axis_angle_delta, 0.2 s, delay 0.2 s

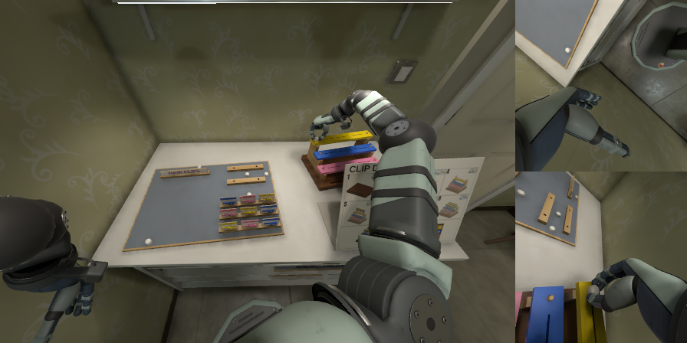R 567 -533 161, -2 -1 -100, 85 53 -2, 13, tips 13 24 105, 20 50 105, 6 49 105, -8 35 50. L 265 248 226, -71 44 -55, -62 0 79, 81, tips 13 10 103, 18 -89 104, 3 -90 105, -11 -90 102. Base. Head -26 47. Camera 126 -36 606, 61 -29 -73, -43 -90 0

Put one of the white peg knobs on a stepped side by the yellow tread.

right position: 0.0 0.0 0.0; gripper: 1.5; thumb: 0.0 -0.1 0.0; index: 0.0 0.1 0.0; middle: 0.0 0.1 0.0; ring: 0.0 0.0 0.0
left position: 0.0 0.0 0.0
base: 0.0 0.0 0.0
